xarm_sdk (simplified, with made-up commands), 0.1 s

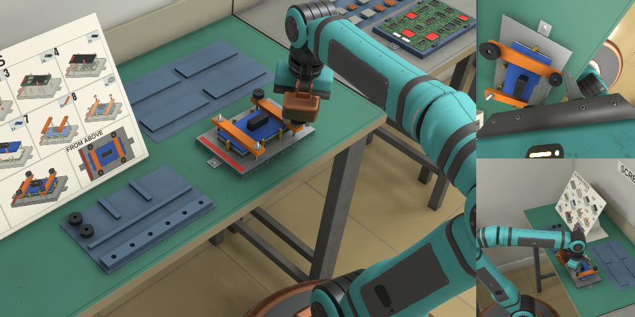R 356 -52 62, 0 0 -100, -67 -74 0, 33. Camera -451 742 984, 57 -46 -68, -58 -81 6
arm.set_servo_cartesian([355.8, -52.4, 62.2, -179.7, 0.1, -42.2])
arm.set_gripper_position(259)

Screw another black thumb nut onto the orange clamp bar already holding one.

arm.set_servo_cartesian([355.7, -52.4, 62.3, -179.7, 0.1, -42.4])
arm.set_gripper_position(143)
